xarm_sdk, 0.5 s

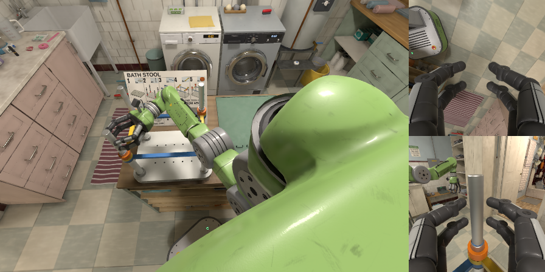R 499 -7 319, -21 98 -1, 98 21 0, 30, tips 18 -23 147, 18 23 147, -18 23 147, -18 -23 146. L 163 585 162, 0 0 -100, 26 97 0, 34, tips 18 25 146, 18 -25 146, -18 -25 147, -18 25 147. Base. Head -40 57. Camera 86 -44 798, 41 -35 -84, -65 -76 0
right.set_servo_cartesian([499.4, -6.7, 319.5, 171.6, -89.5, 110.3])
right.set_gripper_position(201)
right.move_thumb(18.2, -23.2, 146.7)
right.move_index(18.4, 22.7, 146.5)
right.move_middle(-18.4, 23.2, 146.9)
right.move_ring(-18.4, -22.7, 146.5)
left.set_servo_cartesian([162.8, 585.2, 161.6, 179.9, -0.3, 165.1])
left.set_gripper_position(231)
left.move_thumb(18.2, 25.1, 146.5)
left.move_index(18.4, -25.2, 146.4)
left.move_middle(-18.4, -25.0, 146.5)
left.move_ring(-18.4, 25.0, 146.5)
base.move(0.0, 0.0, 0.0)
head.move(-40.3, 57.0)

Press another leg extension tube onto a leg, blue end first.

right.set_servo_cartesian([499.1, -4.4, 319.9, 166.1, -89.6, 115.7])
right.set_gripper_position(140)
right.move_thumb(18.2, -18.2, 146.7)
right.move_index(18.4, 17.7, 146.5)
right.move_middle(-18.4, 17.2, 146.9)
right.move_ring(-18.4, -17.7, 146.5)
left.set_servo_cartesian([162.9, 585.2, 161.5, 179.9, -0.2, 165.1])
left.set_gripper_position(233)
left.move_thumb(18.2, 25.3, 146.5)
left.move_index(18.4, -25.5, 146.5)
left.move_middle(-18.4, -24.7, 146.6)
left.move_ring(-18.4, 24.6, 146.6)
base.move(-0.1, 0.0, 0.0)
